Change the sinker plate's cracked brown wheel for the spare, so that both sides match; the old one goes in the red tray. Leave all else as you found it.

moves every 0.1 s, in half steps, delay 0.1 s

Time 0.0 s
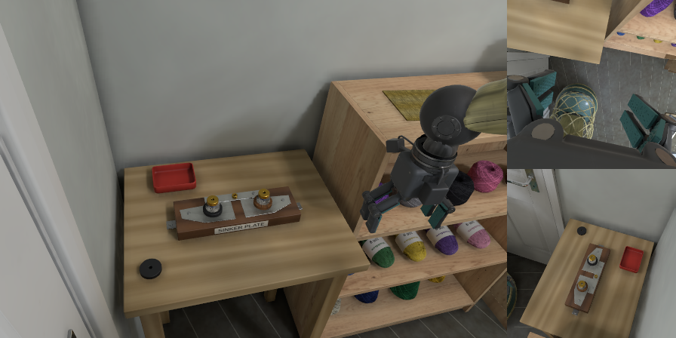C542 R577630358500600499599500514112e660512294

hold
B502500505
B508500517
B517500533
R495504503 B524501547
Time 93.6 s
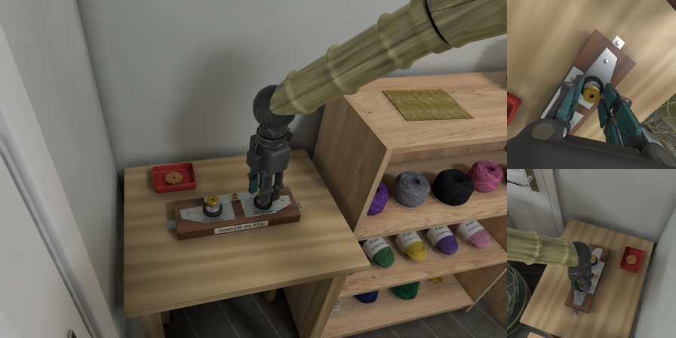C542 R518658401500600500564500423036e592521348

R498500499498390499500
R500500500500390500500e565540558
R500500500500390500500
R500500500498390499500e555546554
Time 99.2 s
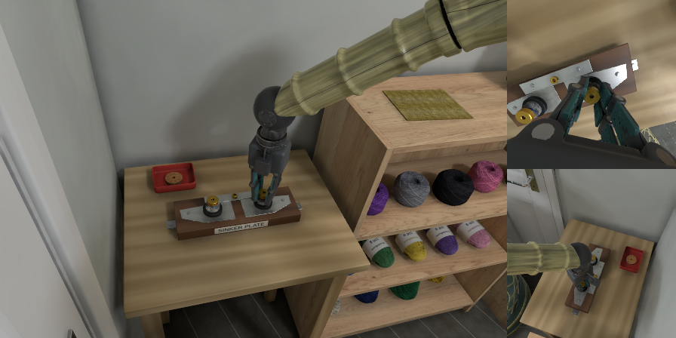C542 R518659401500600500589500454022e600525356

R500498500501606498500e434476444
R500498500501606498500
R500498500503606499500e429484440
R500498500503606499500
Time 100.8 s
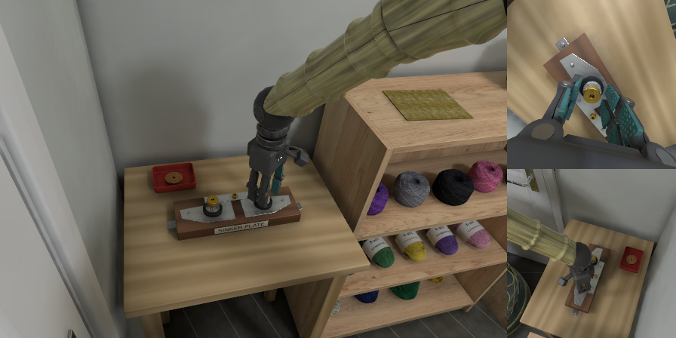C542 R518659401500600500441500419042e569518329

R500496500
R500488500
R500472500
R501456498500500500538
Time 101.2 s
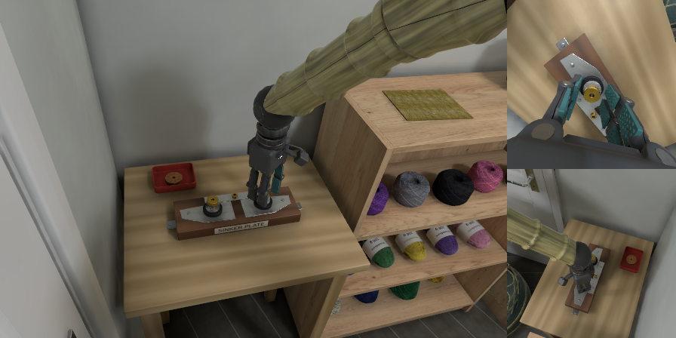C542 R518658401500600500441500420042e569518328

R501436496e523476472
R502418494e529468464
R505406489e532464456
R504404483e532464452
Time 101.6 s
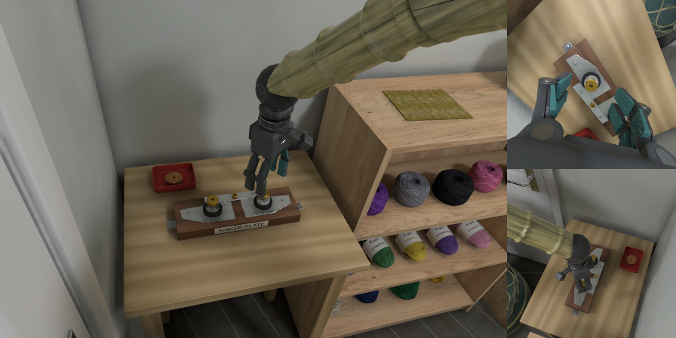C542 R519645400500600500441500420080e573513322

R505414482e530472455
R504428486e525478463
R504448491e517484475
R502468494e510490485
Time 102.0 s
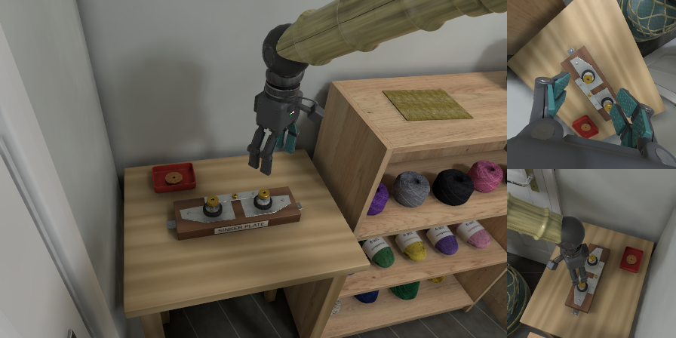C542 R520626397500600500441500420080e580506313

R501484496e504496493
Re501500498
hold
hold
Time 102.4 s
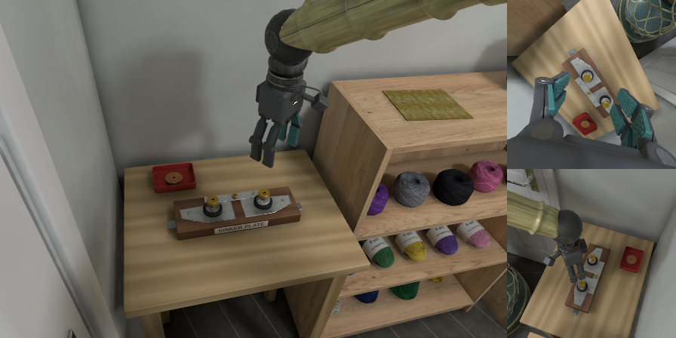C542 R520621396500600500441500420080e581505310

hold
hold
hold
hold
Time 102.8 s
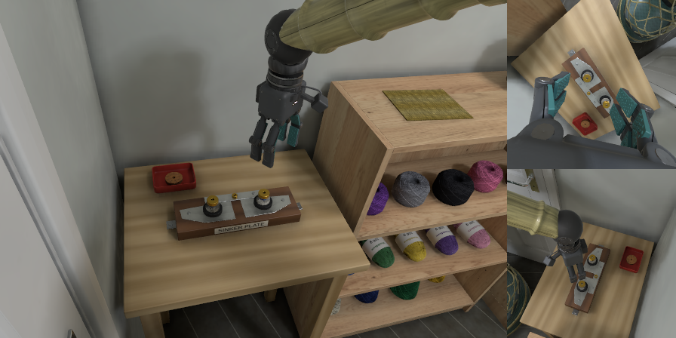C542 R520622396500600500441500420080e581505310

hold
hold
hold
hold
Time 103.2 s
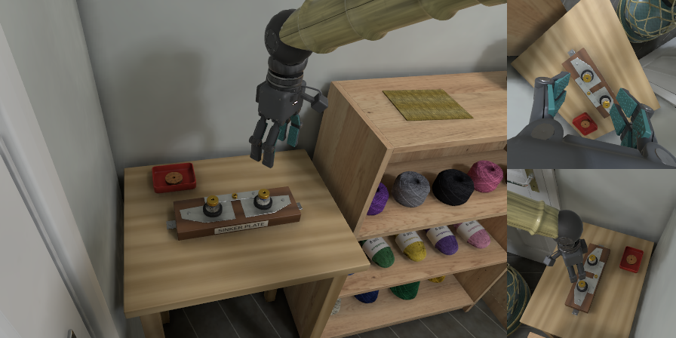C542 R520622396500600500441500420080e581505310

done
